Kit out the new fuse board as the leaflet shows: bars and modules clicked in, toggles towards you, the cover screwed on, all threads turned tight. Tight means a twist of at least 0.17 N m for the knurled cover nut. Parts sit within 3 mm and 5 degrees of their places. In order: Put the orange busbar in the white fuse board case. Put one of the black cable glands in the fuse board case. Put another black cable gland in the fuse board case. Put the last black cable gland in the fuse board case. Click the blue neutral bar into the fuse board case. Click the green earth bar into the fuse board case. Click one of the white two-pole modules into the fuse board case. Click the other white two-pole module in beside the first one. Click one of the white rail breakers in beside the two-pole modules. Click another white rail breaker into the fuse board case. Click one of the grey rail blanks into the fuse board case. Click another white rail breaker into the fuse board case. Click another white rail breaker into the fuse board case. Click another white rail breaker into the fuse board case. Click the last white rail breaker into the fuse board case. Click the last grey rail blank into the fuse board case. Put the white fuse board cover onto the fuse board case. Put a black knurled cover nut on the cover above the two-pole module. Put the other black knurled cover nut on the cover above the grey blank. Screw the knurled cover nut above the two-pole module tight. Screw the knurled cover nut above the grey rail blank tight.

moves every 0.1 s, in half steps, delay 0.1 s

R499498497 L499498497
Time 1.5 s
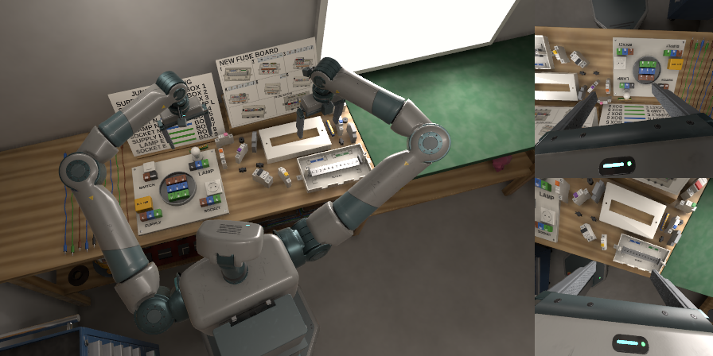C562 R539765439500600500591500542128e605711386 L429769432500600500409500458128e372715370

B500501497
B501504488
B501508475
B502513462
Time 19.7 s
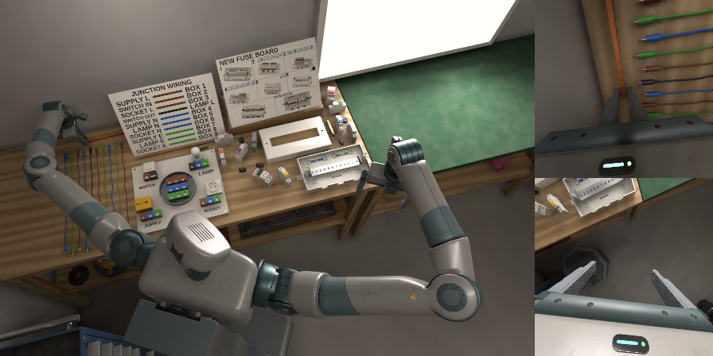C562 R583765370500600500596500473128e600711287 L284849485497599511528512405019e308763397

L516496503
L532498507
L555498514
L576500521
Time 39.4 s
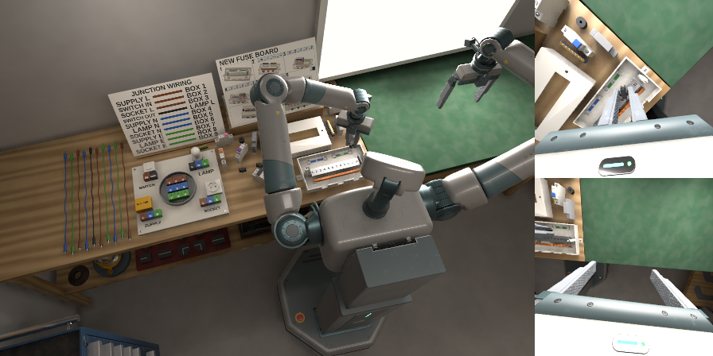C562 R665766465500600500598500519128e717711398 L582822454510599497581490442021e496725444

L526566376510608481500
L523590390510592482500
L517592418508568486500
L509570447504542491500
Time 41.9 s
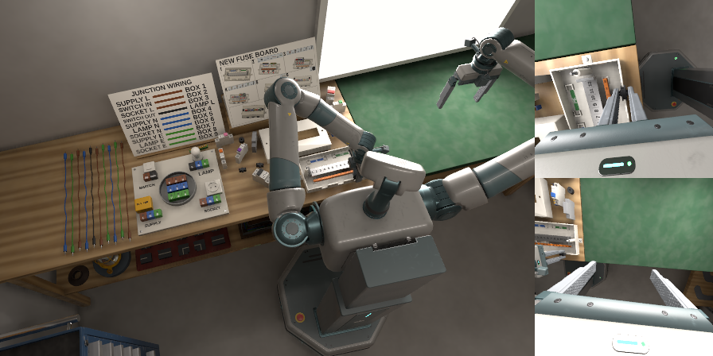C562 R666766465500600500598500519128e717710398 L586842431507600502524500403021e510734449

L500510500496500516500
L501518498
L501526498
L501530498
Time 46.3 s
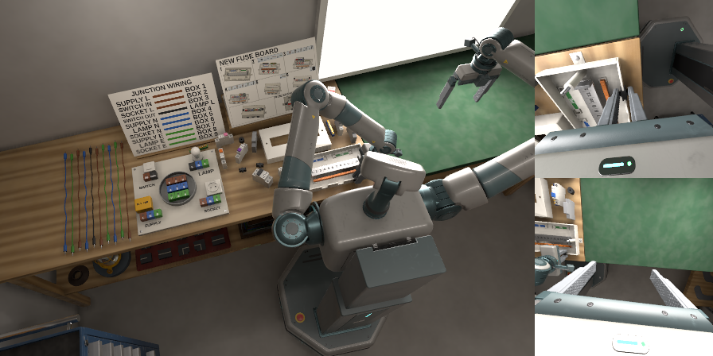C562 R665766465500600500598500519128e716710398 L586847431477597495524500403031e530737448

hold
L498494499
L496478498
L489454500501500498500
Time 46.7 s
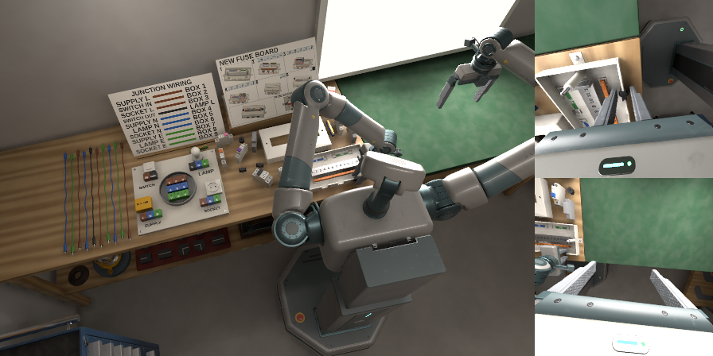C562 R665766465500600500598500519128e716710398 L586846431477597495524500403031e530737448

L461414505502502496500e440438488
L425382512500506494500e393418481
L386378519499510493500e348416475
L357396524499512491500
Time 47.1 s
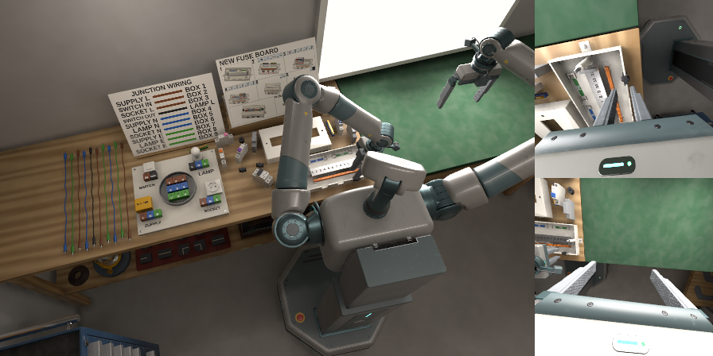C562 R666766465500600500598500519128e716710398 L578831433479598496521500402031e517726446

L340434528499514491500
L333466529500514489500
L331486530499514491500
L331496530499514491500e303518443
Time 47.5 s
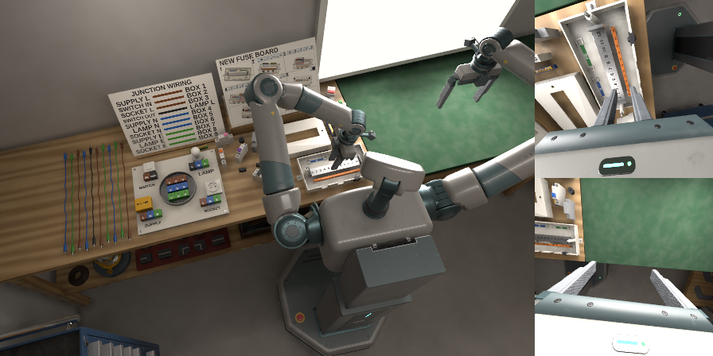C562 R665766465500600500598500519128e717711398 L553823438485599497514499401031e485722440

L330498528499514491500e307524427
L330500528500514489500e312528412
L330500528500514489500e319536400
L329500530502514490500e330542389
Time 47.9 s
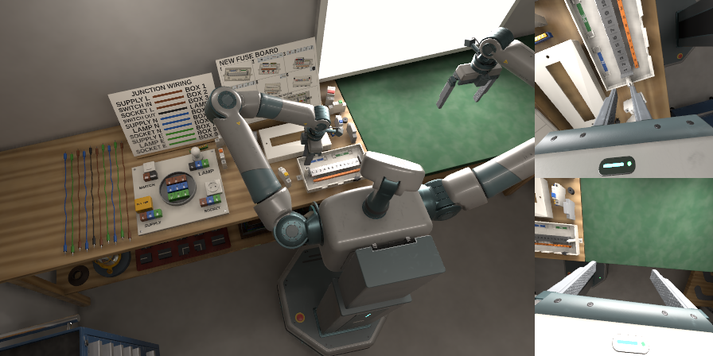C562 R665765465500600500598500519128e717711398 L527823443491600498506498400031e455726427

L331506530502514490500e344550382
L331518530502514490500e360558380
L338550529502514490500e379574390
L348582525503514493500e402584409
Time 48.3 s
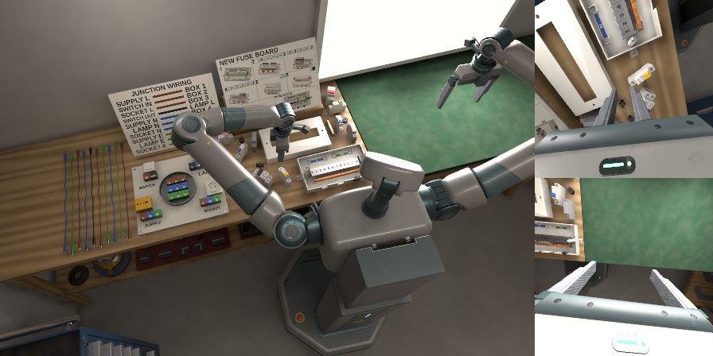C562 R665766465500600500598500519128e717711398 L501826448497600499498499400031e431734409

L382592517502510494500
L419584511
L456554505
L480528502502502501500
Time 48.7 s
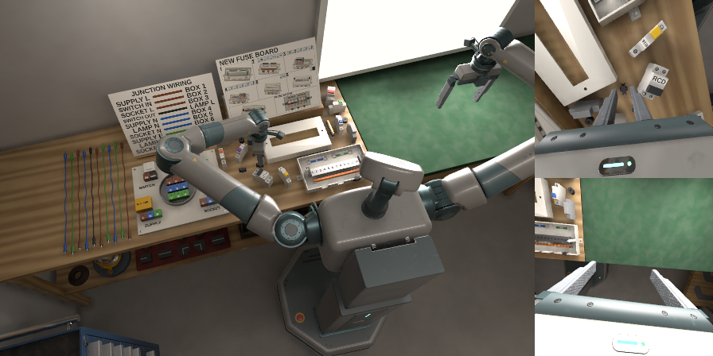C562 R665765465500600500598500519128e717711398 L485839451500600500494500400031e422745400

hold
L498502499
hold
hold
hold
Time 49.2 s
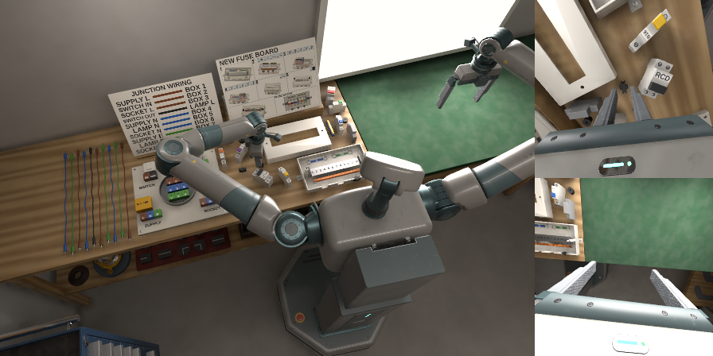C562 R665766465500600500598500519128e717711398 L484840451500600500493500400031e421746400

hold
L503498499
hold
hold
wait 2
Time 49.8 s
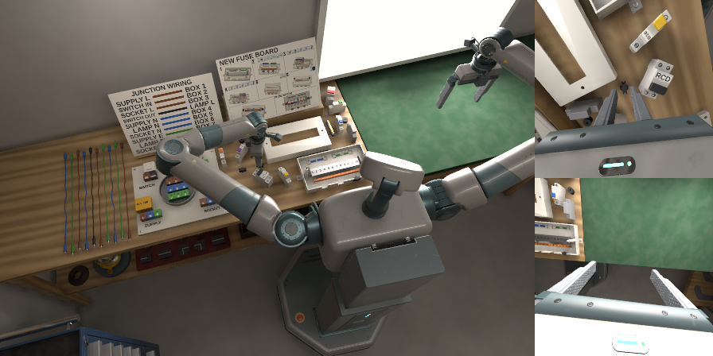C562 R665766465500600500598500519128e717711398 L485840451500600500493500400031e422746400

L501516498
L501534498
L499552497
L499554497
L499542497
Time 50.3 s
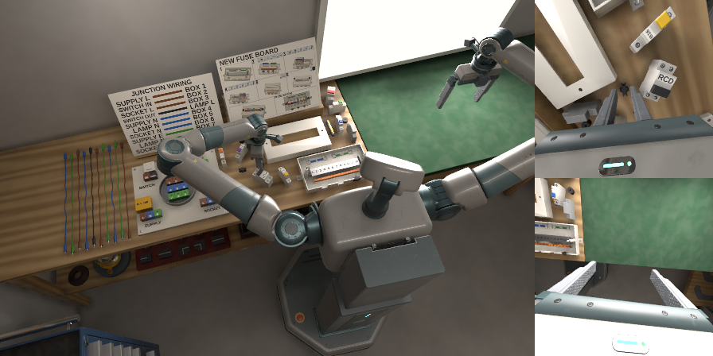C562 R665766465500600500598500519128e717711398 L485845451500600500493500400031e422750402

hold
hold
hold
hold
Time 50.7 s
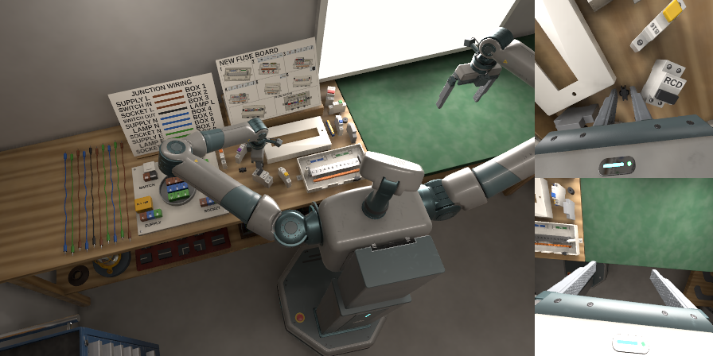C562 R665765465500600500598500519128e717711398 L485849451500600500493500400031e422751403

L499498497500500500470
hold
hold
hold
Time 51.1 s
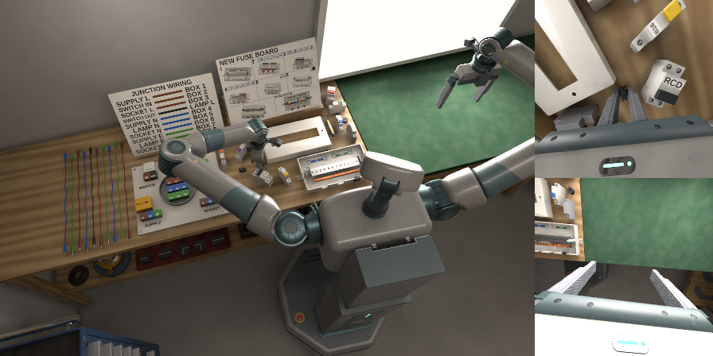C562 R665766465500600500598500519128e717711398 L485849451500600500493500400021e422751402

L501496498
L501480498e501486498
L503454497e502472494
L518414493499498497500e506452492
L543378486499496497500e511432494
L583366474498490495500e531424515
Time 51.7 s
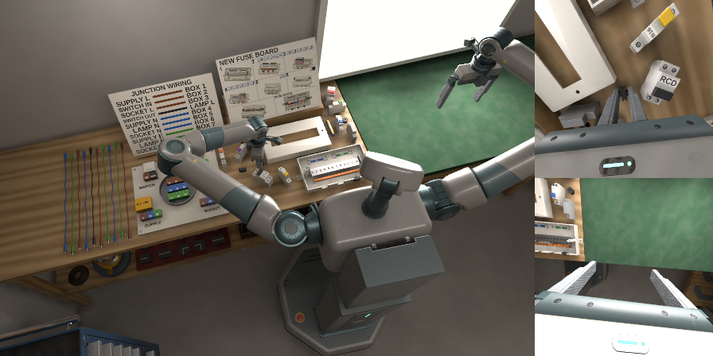C562 R665766465500600500598500519128e717711398 L486842451500600500494500400021e422745401

L621376464497488492500e547424537
L649412456493484491500e563434561
L664448452494484489500e578448578
L669476450492482488500e587466591
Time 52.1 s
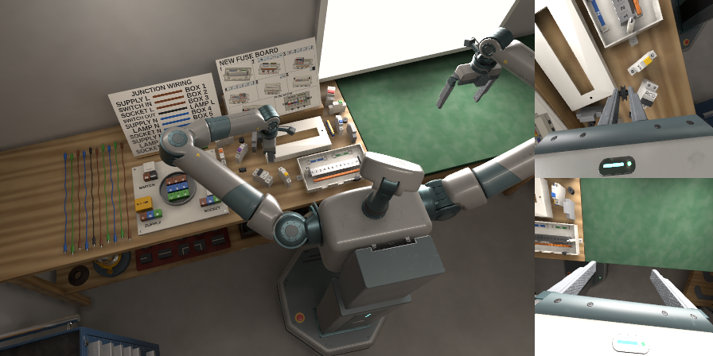C562 R665765464500600500598500519128e717711398 L504824446504600499501499400021e431734409

L670490448493482486500e599472594
L672498449493480486500
L672500447493480486500
L672508447493482486500e630488594
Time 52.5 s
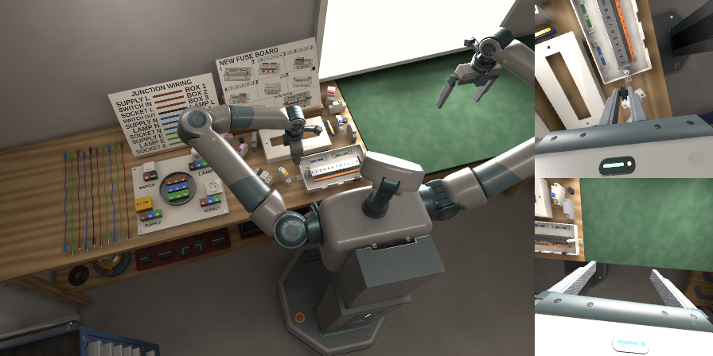C562 R665766465500600500598500519128e717711398 L530822439510599496510495401021e447729423

L672520447493482486500
L666554451495482487500
L654584454494484489500
L620594462496488490500
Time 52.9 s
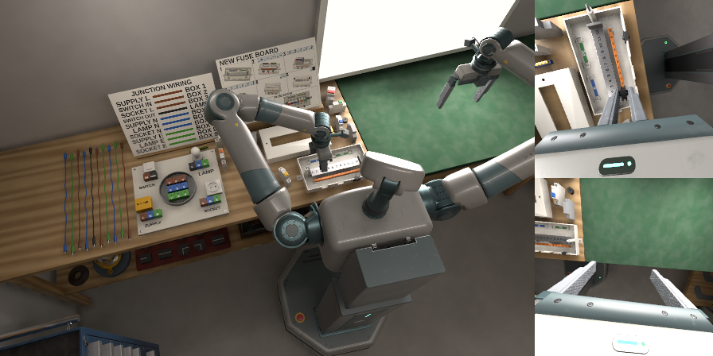C562 R666766465500600500598500519128e717711398 L556826431515599494520491402021e470730438

L583584474497492492500e585562556
L546556485e548542531
hold
hold
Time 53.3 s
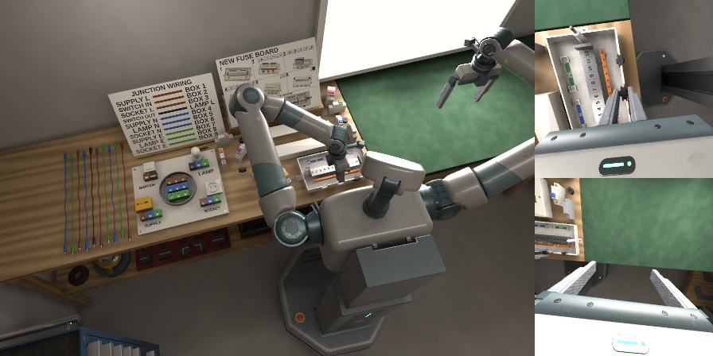C562 R665766465500600500598500519128e716711398 L569839427519598493524488404021e480738445

hold
hold
hold
hold
hold
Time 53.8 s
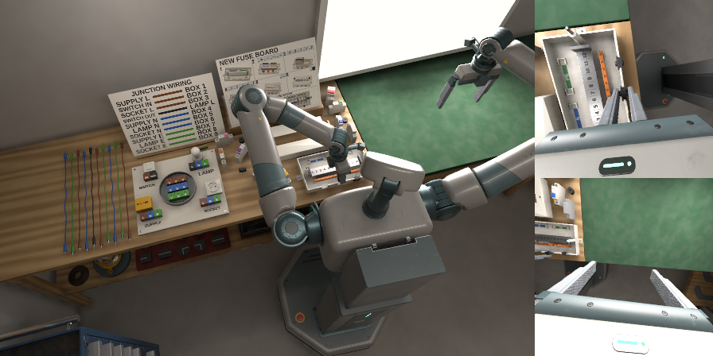C562 R665766465500600500598500519128e717711398 L570840427519598493524488404021e481738445

hold
L497500497
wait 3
L499504497498498499500
L499510497
L499512497
L500510496
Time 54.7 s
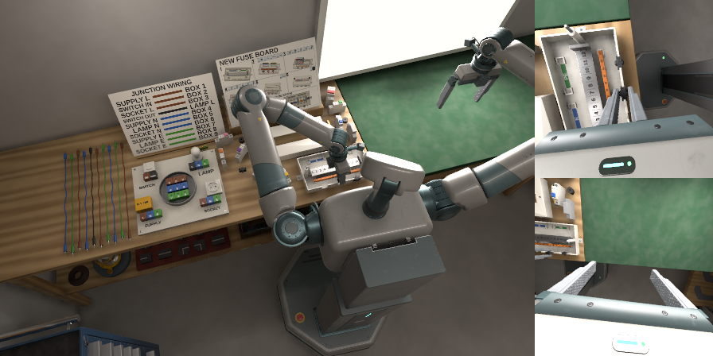C562 R665766465500600500598500519128e717711398 L570841427520598492524488404021e480739445

L501506492
L502502490
L502500490502500501500
L499500491504500502500
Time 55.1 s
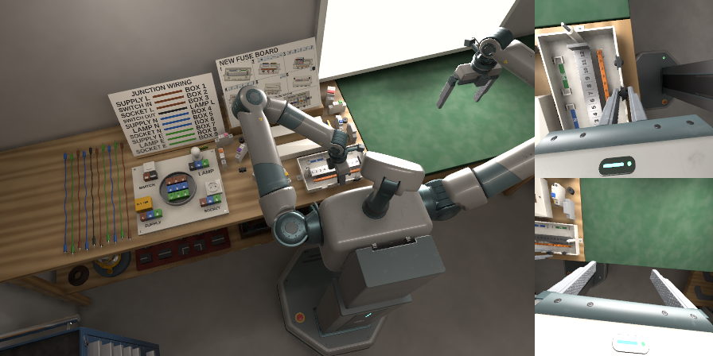C562 R665766465500600500598500519128e717711398 L570842426520598493524488404021e481740446

L495500491510500502500
L492502492516498504500
L492502492514498513500
L495504496509500521500e570468508
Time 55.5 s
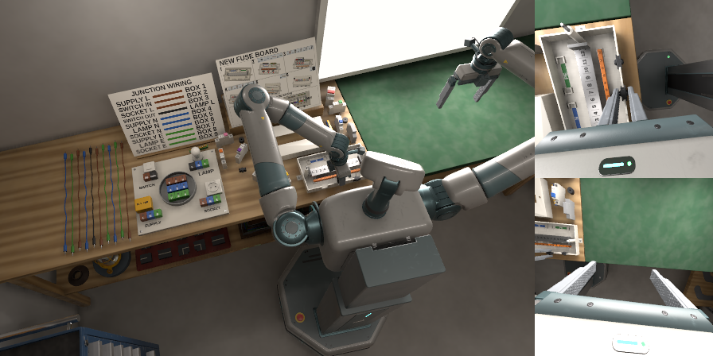C562 R665766465500600500598500519128e717711398 L570842426518598500525496403021e485738446

L496504498502500527500
L496504500498500525500
L497506501498500521500
L498508499497500516500
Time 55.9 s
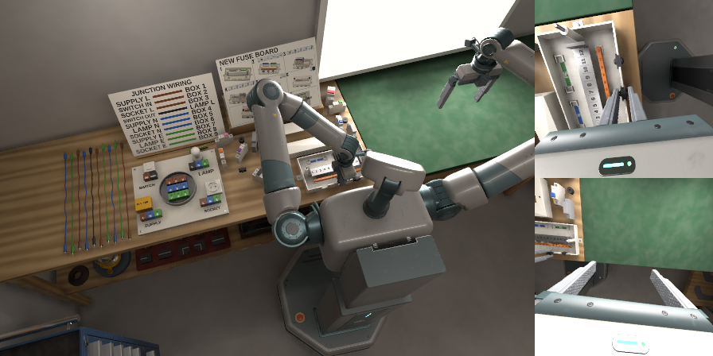C562 R666766465500600500598500519128e717710398 L570843426504600501525499403021e496733447

L499514497
L500518496
L499518497
L499516497
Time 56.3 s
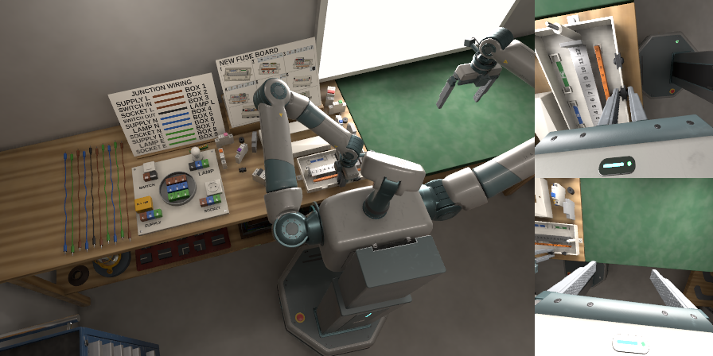C562 R665766465500600500598500519128e716710398 L570845426500600500525500403021e500735448

hold
hold
hold
hold
L499500497500500500510
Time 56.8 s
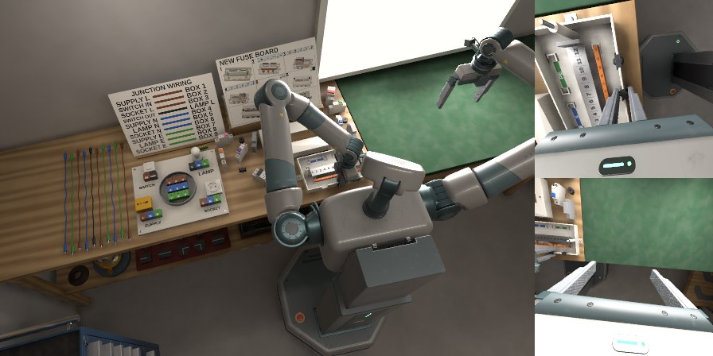C562 R665766465500600500598500519128e716710398 L570846426500600500525500403021e500736449

L499498497
hold
L498494499
L496478498
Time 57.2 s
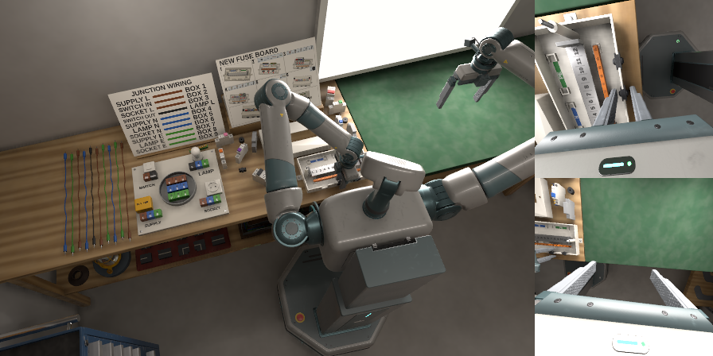C562 R665766465500600500598500519128e717710398 L570846426500600500525500403031e500736449

L487454501
L459414504
L424384511500502500500e393418446
L384382518e348422427
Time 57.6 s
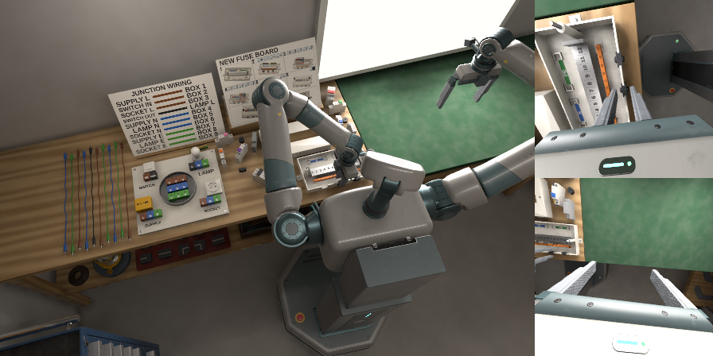C562 R666766465500600500598500519128e717710398 L567839427500600500525500403031e492728445

L355402524500504500500e323442414
L337438527e314478411
L330468528500504500500e318504406
L328488527e324524402
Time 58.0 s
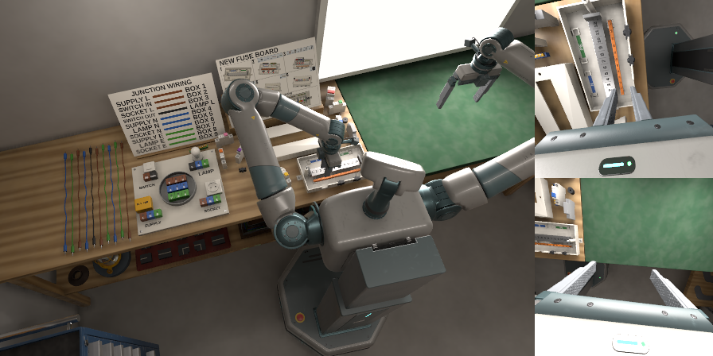C562 R665765464500600500598500519128e717711398 L545824431500600500524500403031e464722431

L328496527499504502500e335532393
L328498527499504502500e345538384
L327500529501504503500e358542379
L327500529502504501500e371546374
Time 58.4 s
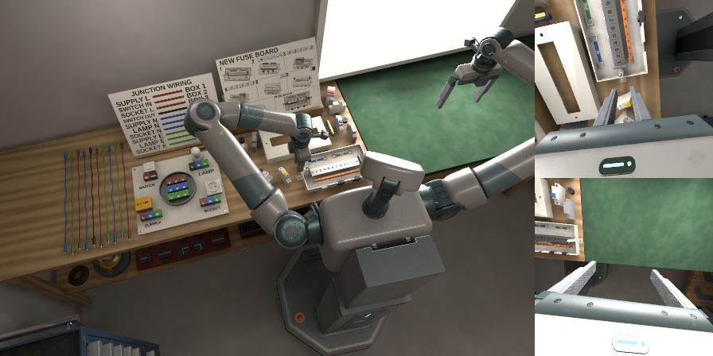C562 R665766465500600500598500519128e717711398 L519823436501600499521499402031e438727414

L325502528501504503500e386546374
L325508528501504503500e402552378
L327518529501504503500e416556386
L332548529501504503500e430566403
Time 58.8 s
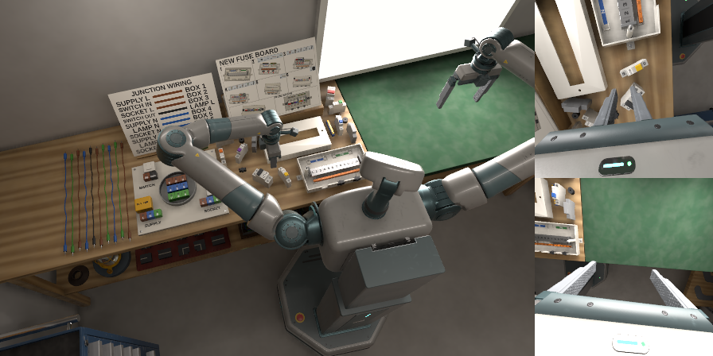C562 R665766465500600500598500519128e717711398 L492824441501600500519500402031e421735394

L343578527e445572425
L377592520
L414584514501502503500
L453556508e487544490
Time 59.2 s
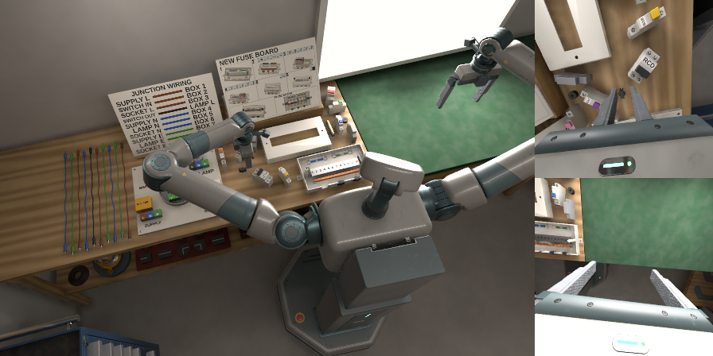C562 R665765465500600500598500519128e717711398 L470835445501600500518500402031e414745383

Le496526500
hold
L498502499
hold
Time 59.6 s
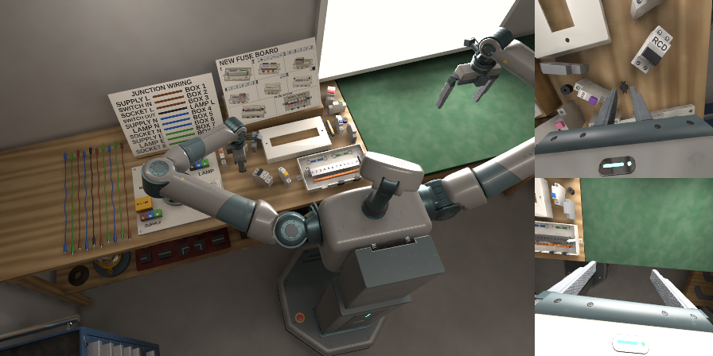C562 R665765465500600500598500519128e717711398 L466840445500600500517500401031e413749383

hold
hold
hold
L503498499
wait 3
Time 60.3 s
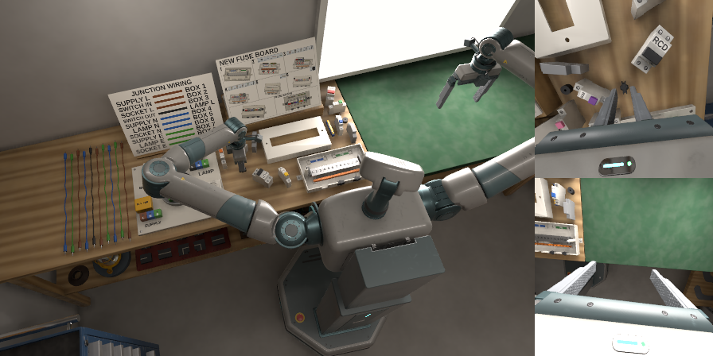C562 R665765465500600500598500519128e717711398 L466840445500600500517500401031e413749383

hold
L501516498
L499534497
L500550496500502500500
L500554496
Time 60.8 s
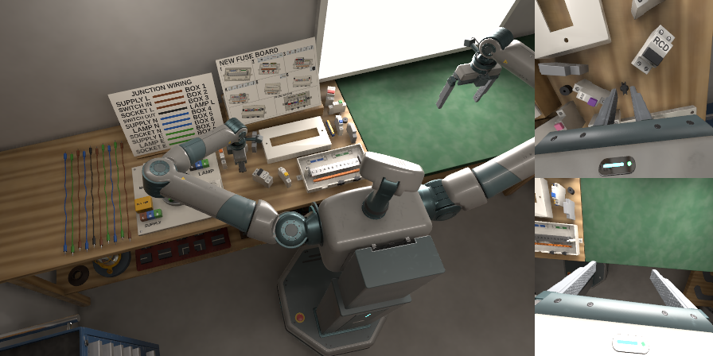C562 R665765465500600500598500519128e717711398 L466843445500600500517500401031e413750384

L500542496
L501524498
hold
L501500498500500500500
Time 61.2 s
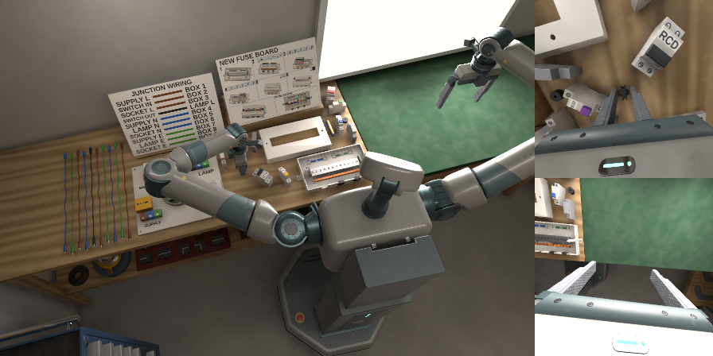C562 R665765465500600500598500519128e717711398 L466849445500600500516500401031e413753385

hold
hold
L499498497500500500470
hold
hold
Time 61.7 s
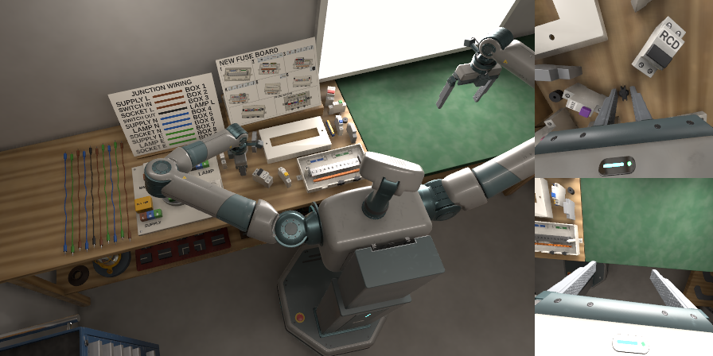C562 R665765465500600500598500519128e717711398 L466849445500600500516500401021e413753385

hold
L501492498
L503476499
L515448495e504474500
L534412491499500497500e507454499
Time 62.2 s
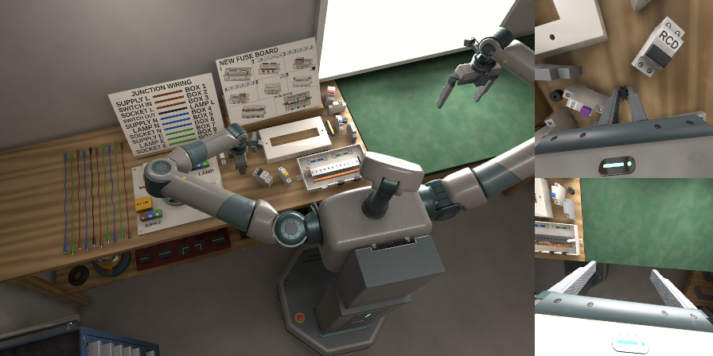C562 R665765465500600500598500519128e717711398 L466848445500600500516500401021e413752385

L566386482498498495500
L599372472496498494500
L625386466497496492500
L641414460495496491500e542438559
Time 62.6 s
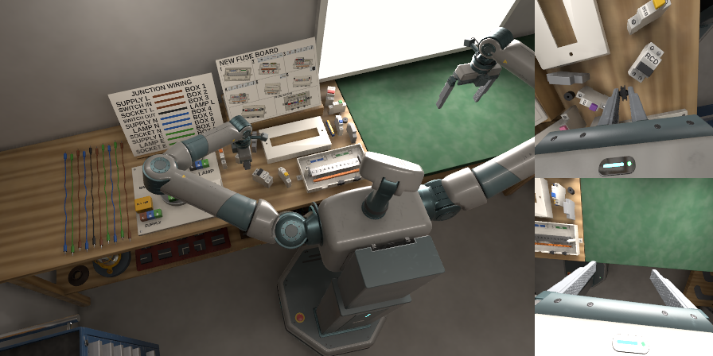C562 R665765464500600500598500519128e717711398 L476831443502600500517499401021e416742387

L648446458496496490500e550446571
L651472457494496489500e558454583
L652486458495496487500e566464591
L653496456495496487500e574468597
